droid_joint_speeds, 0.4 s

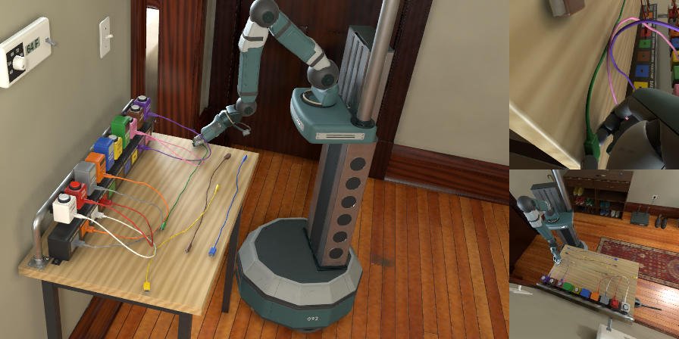R joints -5 42 140 -56 -57, 509 17 1, 49 -47 -73, 68 73 0, 6, tips 18 31 106, 18 61 108, 6 44 70. Torso joints 629. Base. Camera 769 1991 1216, -20 -81 -55, -98 17 11

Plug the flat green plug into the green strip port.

[0.00, 0.04, 0.01, -0.11, -0.07, 0.94, 0.000, 0.000, 0.000, 0.000, 0.000, 0.000, 0.000, 0.000, 0.000, 0.000, 0.000, 0.000, 0.000]
